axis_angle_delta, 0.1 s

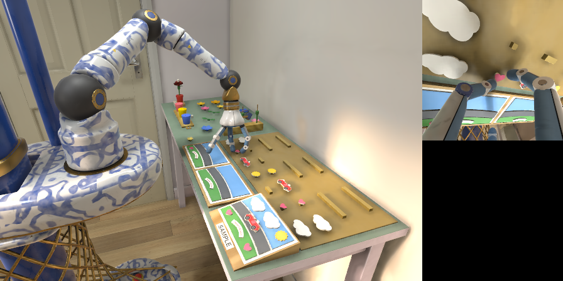R 500 130 16, -5 -24 -97, -14 -96 25, 83, tips 0 -1 143, 31 18 146, -97 56 127. Base. Camera 191 -660 470, 25 86 -44, 96 -29 -3

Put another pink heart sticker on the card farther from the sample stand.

position: 0.1 0.0 -0.4; rotation: 0.32 -0.94 -0.12 0.1; gripper: 8.4; thumb: 0.0 0.0 0.0; index: 0.0 0.0 0.0; middle: 0.0 0.0 0.0
base: 0.0 0.0 0.0
